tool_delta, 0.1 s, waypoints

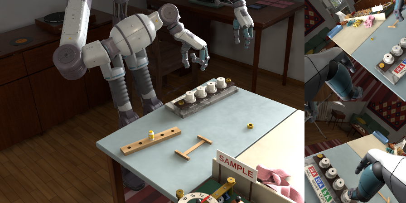R 146 691 1471, 0 100 0, 89 0 -46, 32, tips 21 22 153, 21 94 154, 9 55 93. L 398 691 1701, -1 100 0, -39 0 92, 32, tips 21 -21 153, 22 -94 154, 9 -54 92. Base. Camera 1673, -3 51 86, 100 6 0

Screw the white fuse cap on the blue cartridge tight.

done
